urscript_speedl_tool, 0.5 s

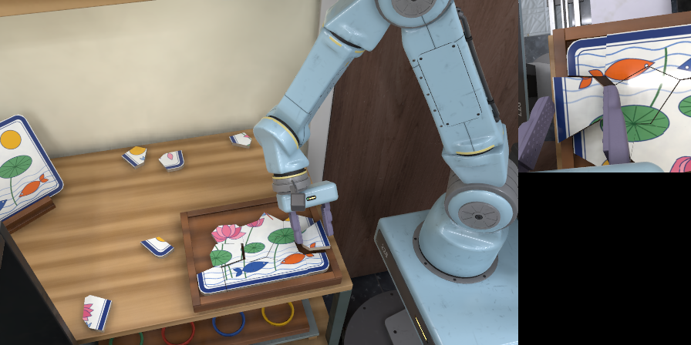R 73 740 540, 19 78 -60, -95 -1 -31, 48. Base. Camera 1648, 0 73 69, 100 1 0

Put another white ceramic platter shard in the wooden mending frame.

speedl(in_tool([-0.008, 0.002, 0.007, 0.00, 0.00, 0.02]), a=5)
rq_move(101)
set_base([0.000, 0.000, 0.000])
